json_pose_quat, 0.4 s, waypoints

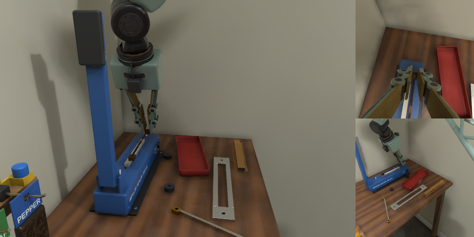R 894 -320 112, 1 -42 -91, -100 -2 0, 14. Camera 692 451 400, 13 -94 -32, -99 -14 1
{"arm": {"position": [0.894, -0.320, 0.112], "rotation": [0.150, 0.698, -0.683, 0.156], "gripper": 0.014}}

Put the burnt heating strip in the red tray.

{"arm": {"position": [0.798, -0.406, 0.083], "rotation": [0.140, 0.743, -0.634, 0.165], "gripper": 0.008}}
